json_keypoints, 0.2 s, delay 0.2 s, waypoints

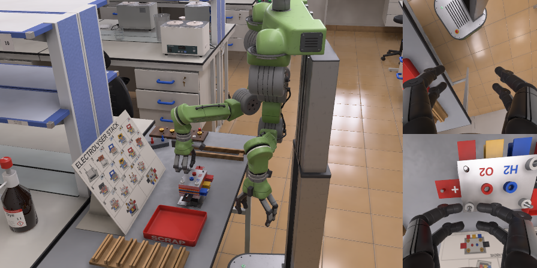R 393 21 95, 0 0 -100, 25 97 0, 22, tips 18 -19 131, 18 19 131, -18 18 130, -18 -18 130. L 113 347 131, 0 0 -100, -83 56 0, 93, tips 18 54 147, 18 -54 147, -18 -55 146, -18 55 147. Base. Camera 180 1517 1076, 8 -88 -48, -100 -8 -4
{"right": {"points": [392.6, 21.3, 215.5, 387.5, 0.8, 95.5, 398.1, 41.7, 95.5], "thumb": [18.4, -19.0, 130.8], "index": [18.4, 19.2, 131.0], "middle": [-18.4, 18.4, 130.3], "ring": [-18.4, -18.3, 130.5]}, "left": {"points": [113.4, 347.6, 250.8, 66.6, 378.8, 130.9, 160.0, 316.1, 130.8], "thumb": [18.4, 54.2, 146.6], "index": [18.4, -54.4, 146.7], "middle": [-18.4, -54.6, 146.5], "ring": [-18.4, 54.8, 146.5]}, "base": [0.0, 0.0, 0.000]}

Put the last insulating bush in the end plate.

{"right": {"points": [392.7, 6.3, 245.3, 386.9, -18.5, 126.2, 401.6, 21.0, 124.7], "index": [18.4, 19.0, 131.0], "middle": [-18.4, 18.7, 130.5], "ring": [-18.4, -18.7, 130.6]}, "left": {"points": [113.9, 347.1, 251.0, 66.5, 378.8, 131.0, 160.9, 315.4, 130.9], "thumb": [18.4, 54.1, 146.6], "index": [18.4, -54.9, 146.6], "middle": [-18.4, -55.1, 146.4], "ring": [-18.4, 55.5, 146.4]}, "base": [0.0, 0.0, -0.001]}
